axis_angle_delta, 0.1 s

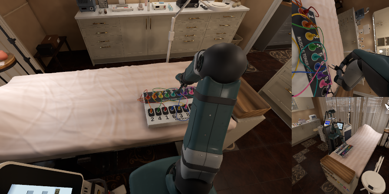R 595 -236 187, 12 -52 -85, 98 22 0, 0, tips 18 35 106, 19 55 108, 7 45 63. Base. Head -12 49. Camera 16 156 798, 64 -14 -75, -21 -98 0

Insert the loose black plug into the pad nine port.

position: -3.7 -3.6 -1.1; rotation: -0.97 -0.16 -0.18 5.5; gripper: 0.0; thumb: 0.2 2.1 -1.4; index: 0.5 -2.2 -1.7; middle: 0.0 0.0 0.0
base: 0.0 0.0 0.0
